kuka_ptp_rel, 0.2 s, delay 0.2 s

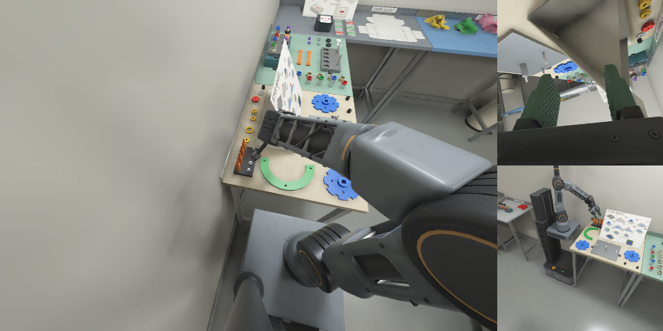R joints -38 -8 134 -54 35 -80, 407 161 195, 64 -8 -76, 31 93 16, 52. Torso joints 480. Base. Head 12 60. Camera 5 181 641, 49 10 -87, 21 -98 0

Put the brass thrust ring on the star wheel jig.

PTP_REL {A1 -0.87, A2 8.37, A3 -5.63, A4 -8.47, A5 -1.46, A6 -1.62}
